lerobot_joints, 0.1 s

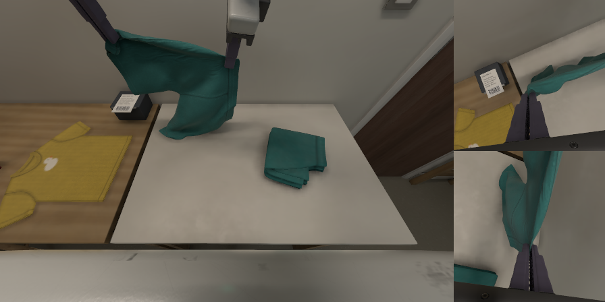R joints 114 16 -92 82 -88 81 -23, 570 -7 1093, 43 13 -89, 90 -2 43, 3. L joints 130 41 -108 76 -69 90 -162, 564 266 1153, 28 -7 -96, -27 -96 -1, 3. Torso joints 332. Base. Head 0 54. Camera 143 0 1291, 58 0 -81, 0 -100 0
{"right_j1.pos": 113.8, "right_j2.pos": 15.8, "right_j3.pos": -92.0, "right_j4.pos": 82.0, "right_j5.pos": -88.3, "right_j6.pos": 80.5, "right_j7.pos": -22.7, "right_grip.pos": 2, "left_j1.pos": 129.9, "left_j2.pos": 40.8, "left_j3.pos": -108.2, "left_j4.pos": 76.1, "left_j5.pos": -69.2, "left_j6.pos": 89.8, "left_j7.pos": -162.4, "left_grip.pos": 2, "t1.pos": 332.4, "forward.pos": 0.0, "left.pos": 0.0, "turn_left.pos": 0.0, "pan.pos": 0.1, "tilt.pos": 54.4}

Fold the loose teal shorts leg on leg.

{"right_j1.pos": 114.0, "right_j2.pos": 18.3, "right_j3.pos": -92.7, "right_j4.pos": 85.8, "right_j5.pos": -87.6, "right_j6.pos": 80.7, "right_j7.pos": -21.6, "right_grip.pos": 0, "left_j1.pos": 130.4, "left_j2.pos": 40.4, "left_j3.pos": -108.9, "left_j4.pos": 78.8, "left_j5.pos": -68.6, "left_j6.pos": 90.4, "left_j7.pos": -160.8, "left_grip.pos": 0, "t1.pos": 331.8, "forward.pos": -0.3, "left.pos": 0.0, "turn_left.pos": 0.0, "pan.pos": 0.1, "tilt.pos": 54.4}
